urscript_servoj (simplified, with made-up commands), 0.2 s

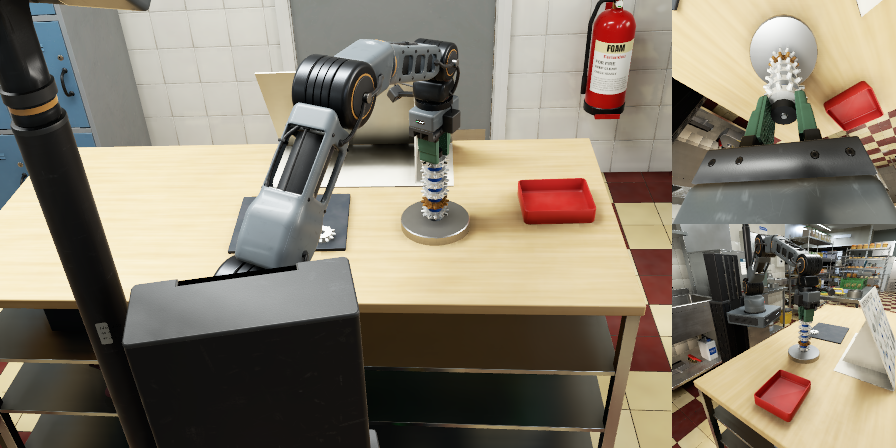R joints 38 41 70 0 69 96, 504 -342 1014, 0 -1 -100, 72 -69 0, 28. Torso joints 509. Base. Camera -736 -67 1747, 82 -5 -57, -11 -99 -8
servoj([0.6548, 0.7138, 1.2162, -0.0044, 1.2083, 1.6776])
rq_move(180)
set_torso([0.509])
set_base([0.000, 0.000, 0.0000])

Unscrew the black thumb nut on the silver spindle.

servoj([0.6562, 0.7181, 1.2062, -0.0053, 1.2203, 1.1706])
rq_move(203)
set_base([0.000, 0.000, 0.0004])
